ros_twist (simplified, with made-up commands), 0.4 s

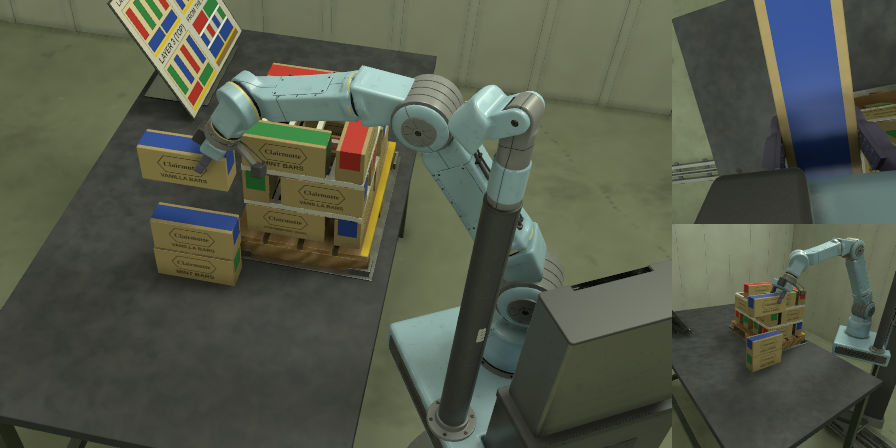R 438 516 1055, 25 42 -87, 86 -51 0, 57. Base. Camera -735 663 2072, 66 -24 -71, -31 -95 3

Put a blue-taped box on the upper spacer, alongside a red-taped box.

twist: {linear: {x: 0.087, y: -0.115, z: 0.173}, angular: {x: 0.00, y: 0.00, z: 0.00}}
gripper: {position: 0.047}
cmd_vel: {linear: {x: 0.000, y: 0.000}, angular: {z: 0.000}}
